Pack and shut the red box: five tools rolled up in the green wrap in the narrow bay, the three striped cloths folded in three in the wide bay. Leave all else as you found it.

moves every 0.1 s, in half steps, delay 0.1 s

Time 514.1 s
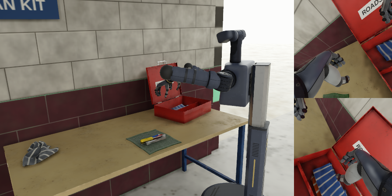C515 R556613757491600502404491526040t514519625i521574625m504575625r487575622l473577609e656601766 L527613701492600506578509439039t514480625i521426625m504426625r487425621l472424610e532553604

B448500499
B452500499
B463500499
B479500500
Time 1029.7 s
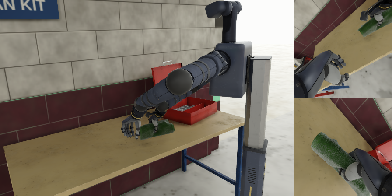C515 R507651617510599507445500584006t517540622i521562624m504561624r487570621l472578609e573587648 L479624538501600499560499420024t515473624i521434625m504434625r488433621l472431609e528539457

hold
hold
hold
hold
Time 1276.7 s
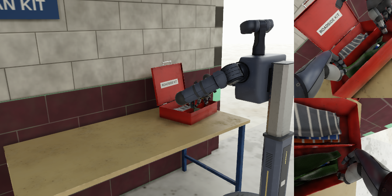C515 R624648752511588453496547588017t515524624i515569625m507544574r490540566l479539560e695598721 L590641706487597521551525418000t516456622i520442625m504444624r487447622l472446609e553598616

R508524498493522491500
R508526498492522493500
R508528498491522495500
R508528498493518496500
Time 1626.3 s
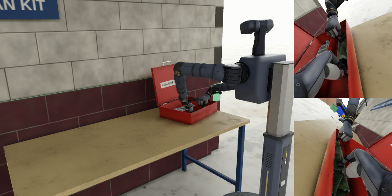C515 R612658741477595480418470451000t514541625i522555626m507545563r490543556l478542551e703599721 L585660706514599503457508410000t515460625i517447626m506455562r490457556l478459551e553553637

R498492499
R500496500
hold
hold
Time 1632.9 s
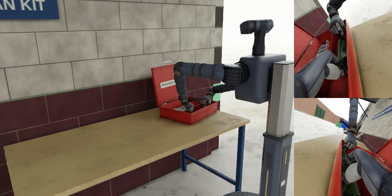C515 R620656736484588455427459446014t515526624i515567625m507544574r490540566l479539559e693599720 L585660706514599503457508410000t515460625i517447626m506455562r490457556l478459551e553553637

R492504493
R492502490
R492500490
R493500491
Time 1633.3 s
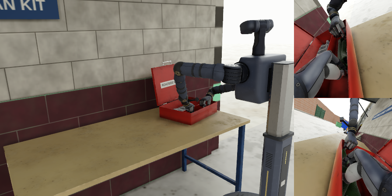C515 R618657734484588455427459446014t515526624i515567625m507544574r490540566l479539559e692600719 L585660706514599503457508410000t515460625i517447626m506455562r490457556l478459551e553553637

R493500491
R493500491
R491500492
R491500492
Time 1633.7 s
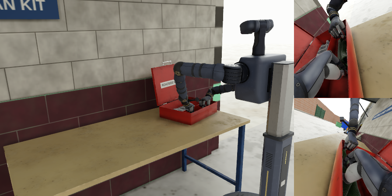C515 R617657732484588455427459446014t515526624i515567625m507544574r490540566l479539559e693600719 L585660706514599503457508410000t515460625i517447626m506455562r490457556l478459551e553553637

R491500492
R491500495
R491500495
R491498495
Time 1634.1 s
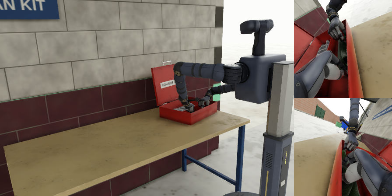C515 R614657731484588455427459446014t515526624i515567625m507544574r490540566l479539559e691601718 L585660706514599503457508410000t515460625i517447626m506455562r490457556l478459551e553553637

R491498495
R495500497
hold
hold
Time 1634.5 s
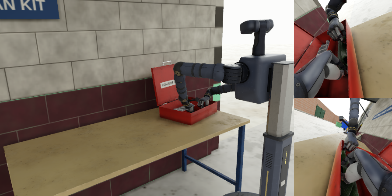C515 R613657730484588455427459446014t515526624i515567625m507544574r490540566l479539559e690601718 L585660706514599503457508410000t515460625i517447626m506455562r490457556l478459551e553553637

Rt500502500i500498500
Rt500504500i501495500
hold
Rt499504500i500495500
Rt500503500i500495500
Rt500503500i500495500
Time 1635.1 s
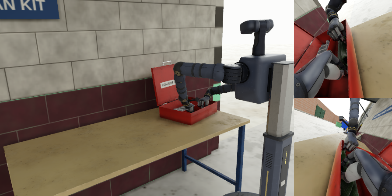C515 R613657730484588455427459446008t515530624i516562625m507544574r490540566l479539559e690601718 L585660706514599503457508410000t515460625i517447626m506455562r490457556l478459551e553553637

Rt500504500i501495500
Ri501495500
Rt500504500i501495500
Rt500504500i500495500
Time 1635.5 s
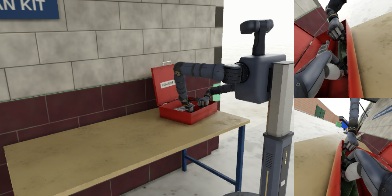C515 R613657730484588455427459446000t515535624i516556626m507544574r490540566l479539559e690601718 L585660706514599503457508410000t515460625i517447626m506455562r490457556l478459551e553553637

Rt500504500i501495499
Rt500504500i501494498
Rt500506500i501494498
hold
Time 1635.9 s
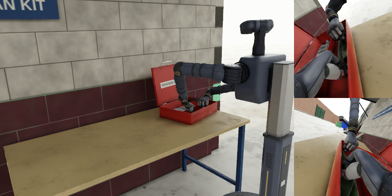C515 R613657730484588455427459446000t515537625i517553626m507544574r490540566l479539559e690601718 L585660706514599503457508410000t515460625i517447626m506455562r490457556l478459551e553553637

Rt500505498i500497499
Rt501511496i502489497m500500498r500500498l500500499
Rt502518493i503483493m500500497r500500497l501500497
Rt502520492i503481492m500500497r500500497
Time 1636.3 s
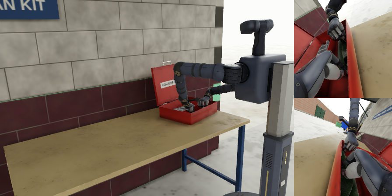C515 R613657730484588455427459446000t515538625i517552626m507544574r490540566l479539559e690601718 L585660706514599503457508410000t515460625i517447626m506455562r490457556l478459551e553553637

Rm500500497r500500497l501501497
Rm500500497r500500497
Rm500500497r500500497l500500498
Rm500500497r500500497l500500498
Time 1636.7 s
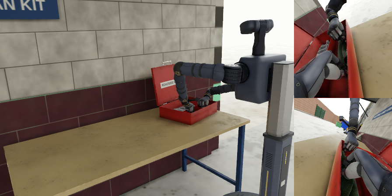C515 R613657730484588455427459446000t516538625i518551626m507544569r490540561l479540556e690601718 L585660706514599503457508410000t515460625i517447626m506455562r490457556l478459551e553553637

Rm500500497l500500498
Rm500500497r500501497l500501498
Rm500500497l500501498
hold
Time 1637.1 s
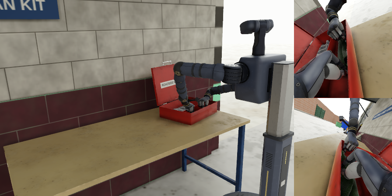C515 R613657730484588455427459446000t516538625i518551626m507544566r490540558l479540553e690601718 L585660706514599503457508410000t515460625i517447626m506455562r490457556l478459551e553553637

Rm500501498r500501499l500501499
hold
R498496499r499501499
R497492501r499501499
R499488502e502490508
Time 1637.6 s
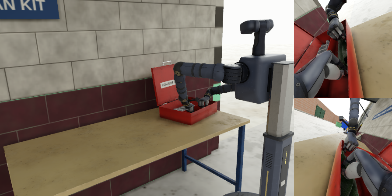C515 R613657730484588455427459446000t516538625i518551626m507545563r490542556l478541551e691601718 L585660706514599503457508410000t515460625i517447626m506455562r490457556l478459551e553553637

R499488502
R497486501502500501500r500501500
R497486501
R499484502
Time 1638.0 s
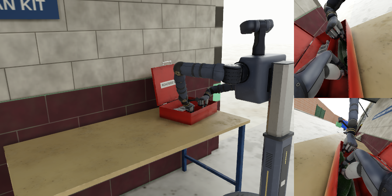C515 R612654730484588455427459446000t516538625i518551626m507545563r490542556l478541551e691599719 L585660706514599503457508410000t515460625i517447626m506455562r490457556l478459551e553553637

R499486502502502501500
R496486502503502502500
R496486502503504502500
R495486504505506503500
